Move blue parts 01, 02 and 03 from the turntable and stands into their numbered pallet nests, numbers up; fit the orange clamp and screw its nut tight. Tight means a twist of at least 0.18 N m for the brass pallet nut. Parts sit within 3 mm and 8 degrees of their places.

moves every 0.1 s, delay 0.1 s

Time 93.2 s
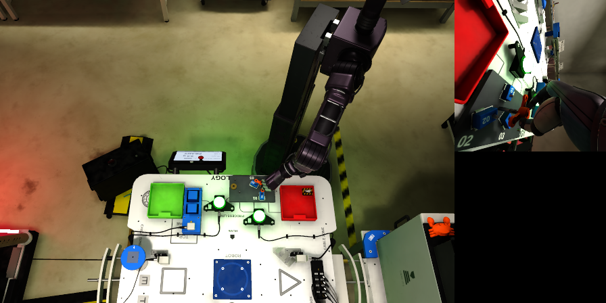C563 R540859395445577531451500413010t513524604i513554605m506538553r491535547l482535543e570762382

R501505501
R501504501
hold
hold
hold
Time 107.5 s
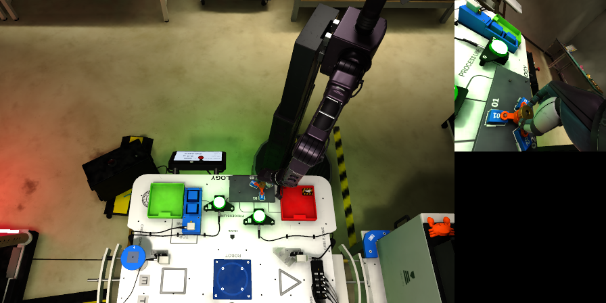C563 R539863396499600502414498552012t513522604i513557606m506538553r492536547l482535543e566754382

hold
hold
R501500501500510500500
R501500501500522500500
R500500501500534500500
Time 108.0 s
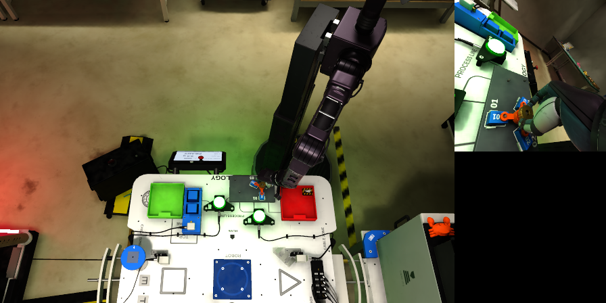C563 R539863396498600502419497559012t513522604i514556606m506538553r492536547l482535543e566754382

R500500501500542500500
R500500501500549500500
R501500501500552500500
R501500501500554500500
R501500500499555500500
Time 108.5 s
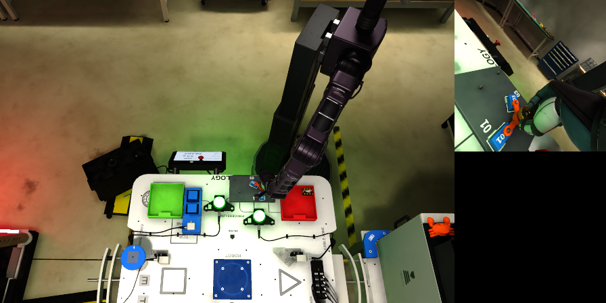C563 R539863396500600503485497599013t512521605i514556606m506538553r492536547l482535543e565757383

R501500500499555500500
R501500500499555499500
R501500501499554499500
R500500501500555500500
R500500501500554500500
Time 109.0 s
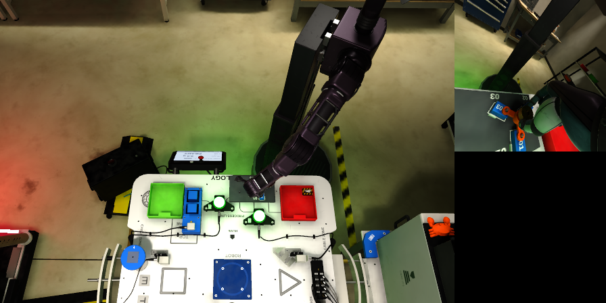C563 R539864396502600501572498569013t512522605i514556606m506538553r492536547l482535543e560766388

R500500501500555500500
R501500501499555500500
R501500501499555500500
R501500502500555500500t503513497
R501500502500555500500
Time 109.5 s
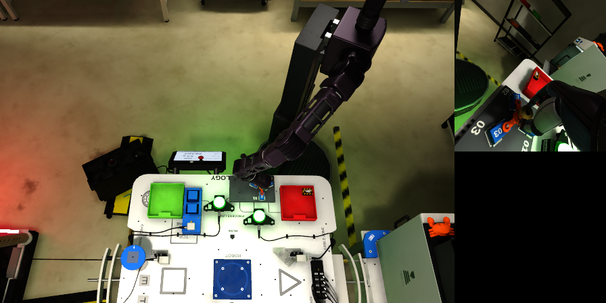C563 R539864395501600499600499491012t513522604i514556606m506538553r492536547l482535543e554767394

R501500502500555500500
R501500502500555500500
R501500502500555500500
R501500502499555500500
R502500502499554500500
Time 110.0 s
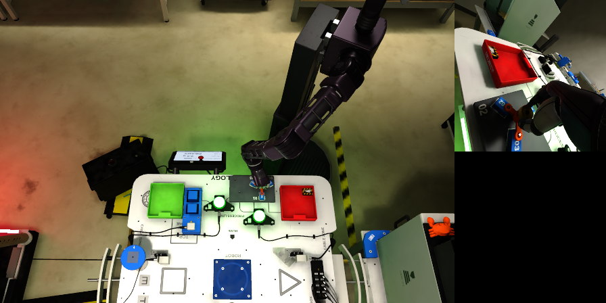C563 R539864396499600498541498409012t514522605i514557606m506538553r492536547l482535543e553765394

R502500501500552500500
R502500501500544500500
R502500501500533501500
R502500501500519501500
R501500501500508500500
